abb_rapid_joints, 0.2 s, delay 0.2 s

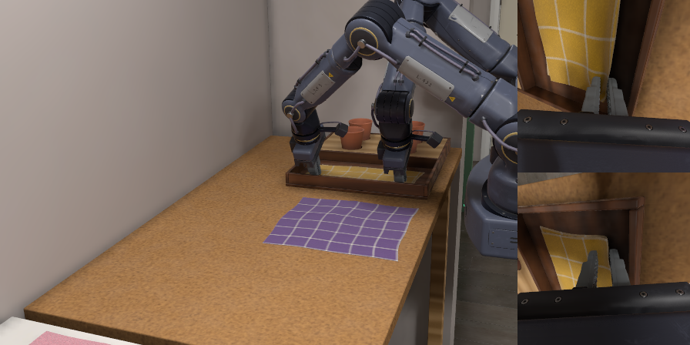R joints -19 56 26 110 -57 73 89, 335 -48 28, -1 -44 -90, 2 90 -44, 16. L joints -13 60 5 76 2 43 14, 550 -52 28, -1 -44 -90, 2 90 -44, 9. Torso joints 481. Base. Camera 83 1415 550, 37 -87 -32, -93 -38 -5
T_ROB_R: MoveAbsJ [-19.4,55.9,26.3,110.3,-56.7,72.9,88.8], vmax, fine, tool0;
T_ROB_R: g_MoveTo 16.0;
T_ROB_L: MoveAbsJ [-13.5,60.3,5.2,75.6,1.9,42.9,13.5], vmax, fine, tool0;
T_ROB_L: g_MoveTo 9.4;
Set_torso [481.1];
Set_base [0.0,0.0,0.0];

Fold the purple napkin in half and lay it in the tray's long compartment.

T_ROB_R: MoveAbsJ [-19.3,55.8,26.3,110.4,-56.8,72.8,88.7], vmax, fine, tool0;
T_ROB_R: g_MoveTo 16.6;
T_ROB_L: MoveAbsJ [-13.4,60.3,5.2,75.7,1.9,42.9,13.5], vmax, fine, tool0;
T_ROB_L: g_MoveTo 15.7;
Set_base [0.0,-0.1,0.0];
